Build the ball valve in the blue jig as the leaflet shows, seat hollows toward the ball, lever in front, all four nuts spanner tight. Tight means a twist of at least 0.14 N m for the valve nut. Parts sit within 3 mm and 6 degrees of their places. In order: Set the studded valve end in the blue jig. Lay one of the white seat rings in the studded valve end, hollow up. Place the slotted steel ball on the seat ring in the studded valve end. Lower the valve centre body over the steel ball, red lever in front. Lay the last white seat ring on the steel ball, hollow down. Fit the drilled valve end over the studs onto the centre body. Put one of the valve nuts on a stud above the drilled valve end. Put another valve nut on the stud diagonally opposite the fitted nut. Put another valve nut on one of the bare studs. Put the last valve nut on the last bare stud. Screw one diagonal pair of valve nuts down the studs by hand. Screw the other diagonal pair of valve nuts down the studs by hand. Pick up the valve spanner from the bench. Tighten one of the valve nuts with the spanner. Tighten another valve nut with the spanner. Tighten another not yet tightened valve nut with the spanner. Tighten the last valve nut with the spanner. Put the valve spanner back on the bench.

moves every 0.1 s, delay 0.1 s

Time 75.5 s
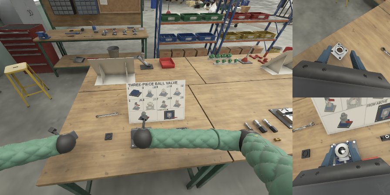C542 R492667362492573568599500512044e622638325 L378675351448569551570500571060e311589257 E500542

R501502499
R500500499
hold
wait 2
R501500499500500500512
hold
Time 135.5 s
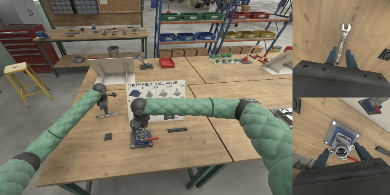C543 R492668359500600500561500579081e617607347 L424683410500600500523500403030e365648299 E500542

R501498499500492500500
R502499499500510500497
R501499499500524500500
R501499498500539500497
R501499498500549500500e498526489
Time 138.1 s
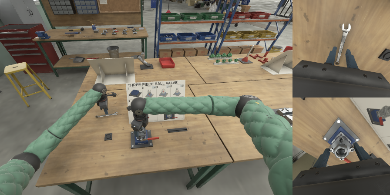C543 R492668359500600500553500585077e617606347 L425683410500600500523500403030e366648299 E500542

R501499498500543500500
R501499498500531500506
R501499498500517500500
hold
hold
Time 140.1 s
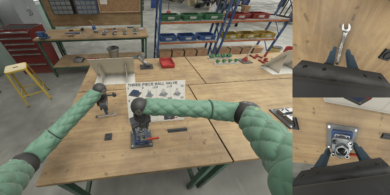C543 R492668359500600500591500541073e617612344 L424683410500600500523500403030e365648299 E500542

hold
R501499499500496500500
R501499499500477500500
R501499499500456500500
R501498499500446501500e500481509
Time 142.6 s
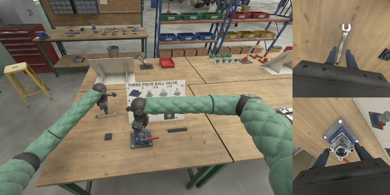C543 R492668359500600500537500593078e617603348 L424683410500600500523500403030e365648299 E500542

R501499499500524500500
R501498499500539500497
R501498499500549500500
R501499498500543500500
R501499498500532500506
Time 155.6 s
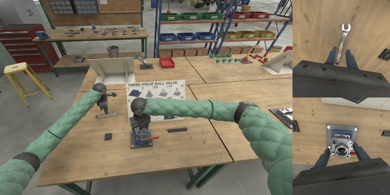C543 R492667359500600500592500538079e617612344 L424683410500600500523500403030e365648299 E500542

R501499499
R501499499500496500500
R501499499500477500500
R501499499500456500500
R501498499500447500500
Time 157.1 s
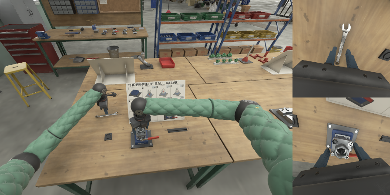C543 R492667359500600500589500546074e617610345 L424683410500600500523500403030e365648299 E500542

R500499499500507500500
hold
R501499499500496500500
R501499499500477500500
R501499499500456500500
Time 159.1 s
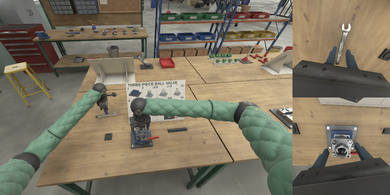C543 R492668359500600500593500537081e617612345 L424683410500600500523500403030e365648299 E500542

R501498499500456501500
R501498499500447501500
R501498499500448500497
R501499499500468500500
R501499499500491500500
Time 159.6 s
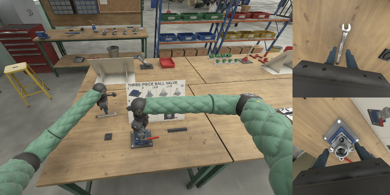C543 R492668359500600500540500592081e617603349 L424683410500600500523500403030e365648299 E500542

R501499499500511500497
R501498499500525500500e499515494
R501498498500539500497
R501499498500548500500
R501499498500543500500
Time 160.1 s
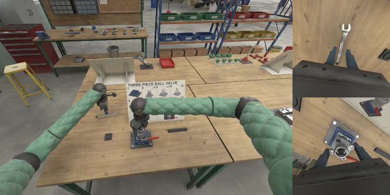C543 R492668359500600500572500569076e617607347 L424683410500600500523500403030e365648299 E500542

R500499499500532500506
R500499499500517501500
hold
R501499499500501500500
R501499499500496500500
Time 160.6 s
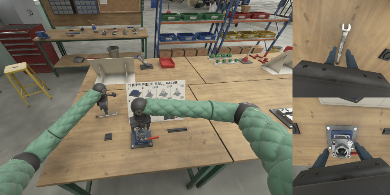C543 R492668359500600500593500536081e617613344 L424683410500600500523500403030e366648299 E500542

R501499498500477500500
R501498498500456500500
R501498499500447500500
R501498499500449500497
R501499499500468500500
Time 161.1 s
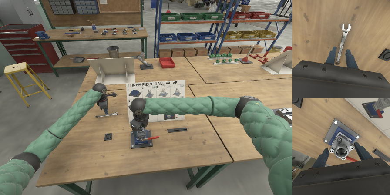C543 R492668359500600500554500584081e617606347 L424683410500600500523500403030e365648299 E500542

R501499499500491501500
R501499499500511501497
R501498499500525500500
R501498498500539500497
R501499498500548500500
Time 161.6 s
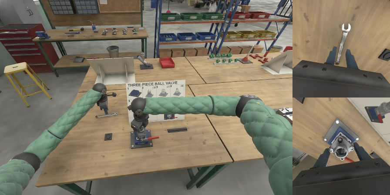C543 R492668359500600500558500581076e617605348 L424683410500600500523500403030e365648299 E500542

R501499498500544500500
R500499499500531500505
R500499499500517500500
hold
hold
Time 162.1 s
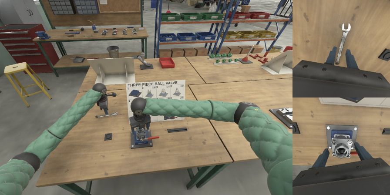C543 R492668359500600500593500536081e617612344 L424683410500600500523500403030e365648299 E500542

R501499499500496500500
R501499499500477500500
R501499499500456500500
R501498499500446500500
R501498499500448501500
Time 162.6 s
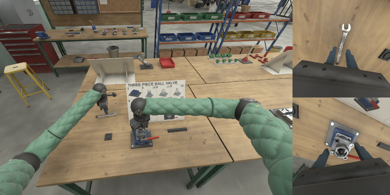C543 R492668359500600500569500573081e617608346 L424683410500600500523500403030e365648299 E500542

R501498499500468501500
R501499498500489500500
hold
hold
R501498499500501500497
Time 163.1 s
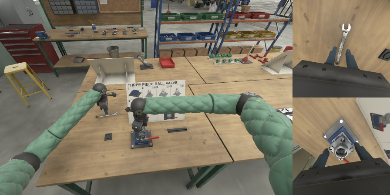C543 R492668359500600500536500593081e617602349 L424683410500600500523500403030e365648299 E500542

R501498499500504500500
R501499499500513500500
R501499499500524500497
R501499499500538500500
R501499498500548500500
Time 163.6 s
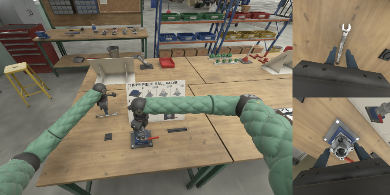C543 R492667359500600500559500581077e617604348 L424683410500600500523500403030e366648299 E500542

R501499498500542500500
R500500498500531500506
R501499499500517500500
R501499499
R501499499501501500500
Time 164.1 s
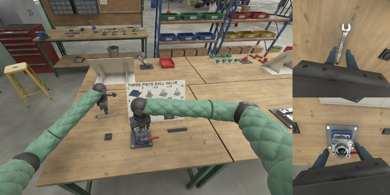C543 R492668359500600500593500536081e617612345 L424683410500600500523500403030e365648299 E500542

R501499499501496500500
R501499499500477500500
R501499499500456500500
R501498499500447500500
R501498499500448501497
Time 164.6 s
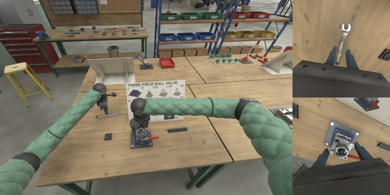C543 R492668359500600500569499572081e617608346 L424683410500600500523500403030e365648299 E500542

R501498499500468501500
R501499499500492500500
R501498499500511500497
R501498499500524500500
R501498498500539500497
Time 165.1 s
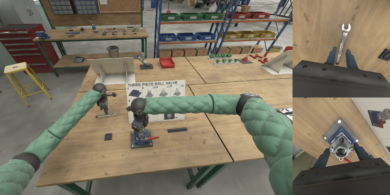C543 R492668359500600500547500588076e617603349 L425683410500600500523500403030e365648299 E500542

R501499498500549500500
R501500498500543500500
R500500498500532500506
R500499498500517500500
hold
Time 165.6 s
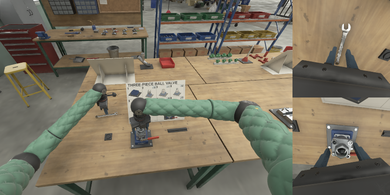C543 R492668359500600500593500538074e617611345 L424683410500600500523500403030e365648299 E500542

hold
R501499500500496500500
R501499499500477500500
R501499499500456500500
R501498499500447500500
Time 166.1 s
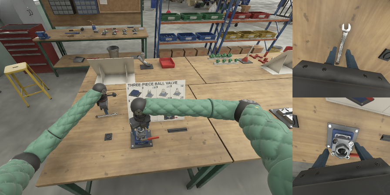C543 R492668359500600500582500557081e617610346 L424683410500600500523500403030e365648299 E500542

R501498499500449501497
R501498499500469501500
R502499499500491500497
R501499498500511500500
R501499498500524500497
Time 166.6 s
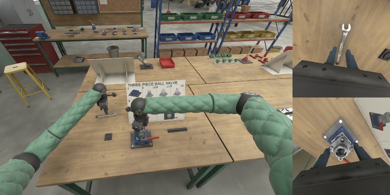C543 R492668359500600500540500592076e617602349 L424683410500600500523500403030e365648299 E500542

R501498498500538500500e499521492
R501498498500549500500
R501499498499544500500
R500499498500532500506
R500499498500517500500
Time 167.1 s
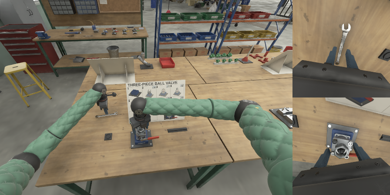C543 R492667359500600500589500545073e617610345 L424683410500600500523500403030e365648299 E500542

hold
hold
R501499500500496500500
R501499499500477500500
R501499499501456501500
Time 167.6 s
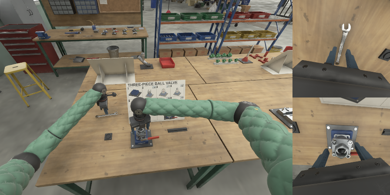C543 R492667359500600500591500542081e617612345 L424683410500600500523500403030e365648299 E500542

R501498499500447501500
R501498499500449500497
R501498499500469500500
R501499499500491500500
R501499499500511500497
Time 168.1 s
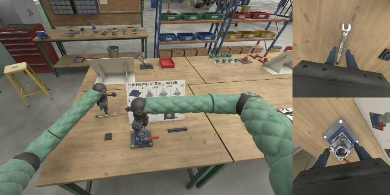C543 R492667359500600500537500593078e617602349 L424683410500600500523500403030e365648299 E500542

R501498498500525500500
R501498498500539500497
R501499498500549500500
R501499498500544500500
R500499498500532500506
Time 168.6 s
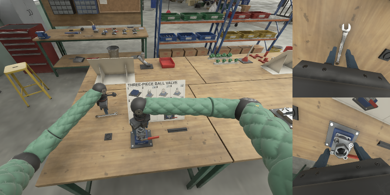C543 R492667359500600500583500555074e617608346 L424683410500600500523500403030e365648299 E500542

R500499498500517500500
hold
hold
R501499499500496501500
R501499499500477501500
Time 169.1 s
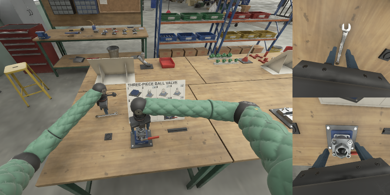C543 R492667359500600500593500537081e617612345 L424683410500600500523500403030e365648299 E500542

R501499499500456500500
R501498499500447500500
R501498499500448500497
R501499499500469500500
R501499499500492500500
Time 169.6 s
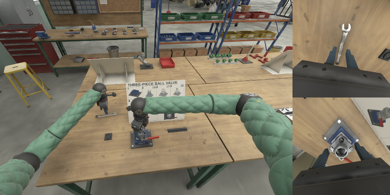C543 R492667359500600500540500592081e617603349 L424683410500600500523500403030e365648299 E500542

R501498499500511501500
R501498499500524501497
R501499499500538500500
R501499498500549499500
R501499498500543500500
